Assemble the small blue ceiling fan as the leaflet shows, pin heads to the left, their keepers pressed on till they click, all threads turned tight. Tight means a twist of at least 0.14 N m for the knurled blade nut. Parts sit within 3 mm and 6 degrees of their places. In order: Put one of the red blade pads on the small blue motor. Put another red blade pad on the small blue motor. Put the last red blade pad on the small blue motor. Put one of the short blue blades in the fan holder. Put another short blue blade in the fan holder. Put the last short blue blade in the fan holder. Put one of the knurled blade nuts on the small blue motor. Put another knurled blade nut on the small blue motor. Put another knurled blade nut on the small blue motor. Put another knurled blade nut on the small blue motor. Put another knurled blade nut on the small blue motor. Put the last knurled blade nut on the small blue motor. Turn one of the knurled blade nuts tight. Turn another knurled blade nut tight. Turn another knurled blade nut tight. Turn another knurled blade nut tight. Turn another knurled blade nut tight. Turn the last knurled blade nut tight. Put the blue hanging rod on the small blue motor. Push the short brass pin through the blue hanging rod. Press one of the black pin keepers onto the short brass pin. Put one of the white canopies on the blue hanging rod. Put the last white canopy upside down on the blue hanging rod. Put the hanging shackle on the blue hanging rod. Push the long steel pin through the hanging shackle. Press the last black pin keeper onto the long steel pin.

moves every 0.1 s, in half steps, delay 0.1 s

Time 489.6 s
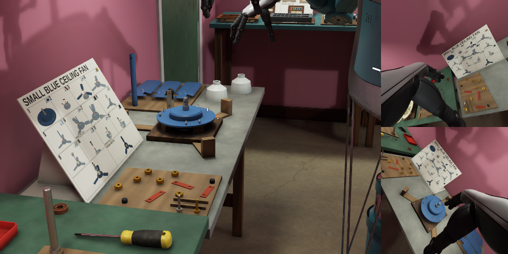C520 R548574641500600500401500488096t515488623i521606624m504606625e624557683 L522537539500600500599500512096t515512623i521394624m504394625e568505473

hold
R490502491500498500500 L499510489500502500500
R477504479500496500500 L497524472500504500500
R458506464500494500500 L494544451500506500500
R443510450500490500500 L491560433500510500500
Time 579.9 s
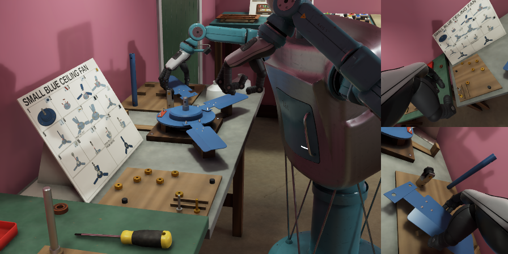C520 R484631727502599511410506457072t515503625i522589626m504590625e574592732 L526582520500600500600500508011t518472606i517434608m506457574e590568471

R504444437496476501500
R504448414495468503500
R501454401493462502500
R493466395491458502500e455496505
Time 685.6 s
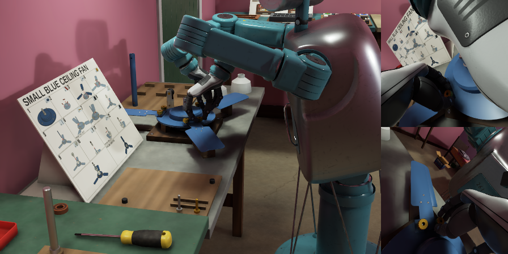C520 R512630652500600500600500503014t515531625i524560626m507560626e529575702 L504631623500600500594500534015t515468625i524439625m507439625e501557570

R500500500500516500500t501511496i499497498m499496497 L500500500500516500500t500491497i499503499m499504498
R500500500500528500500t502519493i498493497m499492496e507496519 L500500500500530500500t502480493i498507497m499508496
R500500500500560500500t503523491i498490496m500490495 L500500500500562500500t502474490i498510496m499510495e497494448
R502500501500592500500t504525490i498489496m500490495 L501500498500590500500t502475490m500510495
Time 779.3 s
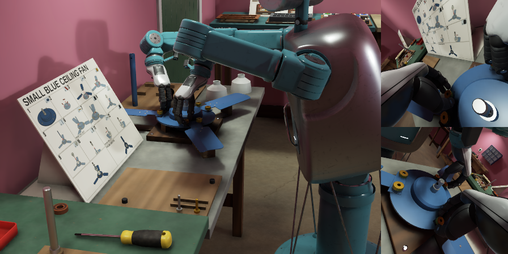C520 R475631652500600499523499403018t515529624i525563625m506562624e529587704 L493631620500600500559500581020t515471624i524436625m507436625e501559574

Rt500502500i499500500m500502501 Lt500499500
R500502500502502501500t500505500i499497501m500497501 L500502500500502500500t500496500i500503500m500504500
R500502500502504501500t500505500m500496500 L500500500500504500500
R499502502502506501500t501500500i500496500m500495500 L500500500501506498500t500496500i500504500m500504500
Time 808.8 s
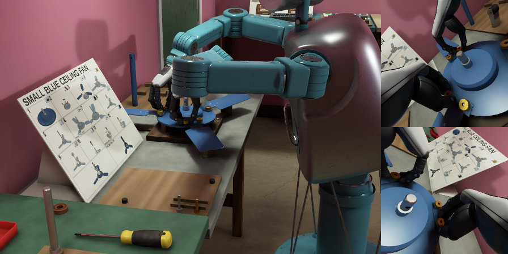C520 R475631652500600500419500442015t512531624i524561625m507561625e540574723 L494631620500600501597500475016t517469625i524438626m506439625e498576543

R502500501t503507498i499498499m500498499 Lt499492498i500503499m500503499
Rt503516494i498492497m499495497 Lt501485495i499505498m499508497
Rt503516495i499493498 Li499506497m499509496
Ri499493498 Lt501485495i499507498m500509497
Rt504517494i499491497m500494497 Lt501486495i499506498
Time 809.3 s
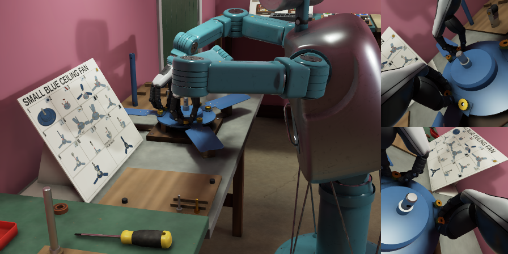C520 R475631652500600500419500442011t513533623i524560625m506560624e540574723 L494631620500600500597500475011t517466624i524441625m506440625e498576543

R499498498502502501500t504519493i498490497m500492497 L498500499500502500500
R499498498500508500500t504522492i498489496m500491496 L500500500500508500500t500487496
R499498498500516500500t505525491i498488496m499491496e499484496 L500500500500516500500i499505499
R501500498501538498500t505525490 L500500500500538500500t500487496m499507497
R501500498500562500500t506525490i498488496m499490496 L501500498500562500500
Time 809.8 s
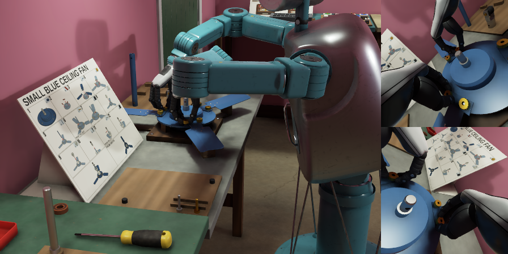C520 R475631652500600500414500450010t512534623i524559625m506559624e539572722 L494631620500600500594500466011t518467624i524441625m507441625e499576539

R499500498500580500500t506523491m500491496 L501500498500580500500t499488496i499504498
R499498498500590500500t508521493i497489496m500492497 L500500500500588500500t497488496i499505498e524500434
R498498499502592501500t510519494i497491497m500493497 L500500500500590500500t495490497m500505498
R498500501502590501500t512517495i498493498m500493497e466488433 L502500501500588500500t494490497
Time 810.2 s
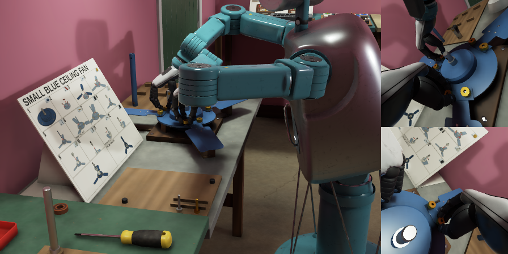C520 R475631652501600499400501506008t508535623i524557624m506559624e534570713 L494632620500600499559499420009t521466624i524440625m506443624e504577526

R499500504502564501500t512515495i499495498m500493497 L501498502502562501500t494489497i499507498
R501500504502528501500t512514496i499497499m500494498 L503498503502528499500t494488496i498509497
R501500504t513513497i499498499m499492497 Lt493487495i498510497
Rt512512497i498495498
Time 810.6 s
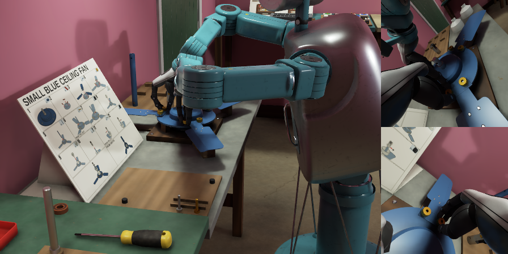C520 R475631652500600500409500541010t510534623i524558625m506560625e531569706 L493632620500600500528500404009t522466624i524439625m505445624e505577524

Rt509511497m500496498 L505498503500502500500t495488496i499508497
Rt504505499i499497499m500499500 L505498503500500500500t496495499i500504499m501500500
R499500498500496500500t499500500i501500500m500501500 L505498503500496500500t500501500i500499500m500499500
R499500498500486500500t500499500i500501500m500502500 L505498503500488500500
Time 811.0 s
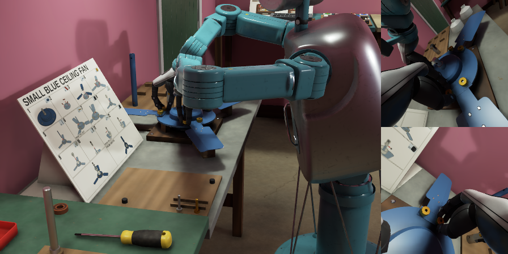C520 R475631652500600500409500540011t509533624i524559625m506559624e531569706 L493631620500600500529500404010t523467624i524439626m505445624e505577524

R501500498500474500500t501499500i500502500m500503500 L505500503500478500500t499501500i500498500m500498500
R501500498500454500500t501498500i500503500m500503500 L505500503500458500500t499502500i500498500m500497500
R500500500500434500500t501498500m500503500e526504550 L506500502498434499500t499502500i500497500m500496500
R499500502498422499500i500502500 L503500503498420499500t499502500i500499500
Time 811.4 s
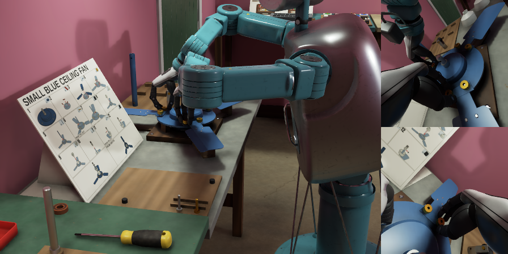C520 R475631652500600501400500509017t510530624i524562625m506562624e534570713 L493632620500600500556500417015t522469624i524436626m505442624e504577527

R501500502498418499500 L501500502500416500500m500498500e477492554
R500500500498418499500t503499500i500501500 L502500501499416502500
R500500500499420502500t504499500i500501500e519508528 L500500500499418502500
R498500499498442501500m501501500 L500500500499440502500
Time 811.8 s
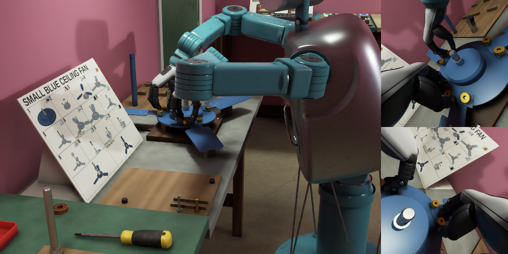C520 R475631652500600501413500451019t512529624i524563625m506563624e539572721 L494632620501600500593499463018t521470624i524436626m505439624e499576539

Rt502500500m501501501 L500498500499472502500t500499500
R500500500500494500500 Lm500501500
Lm500502500
Rt501500500 Lm500502499
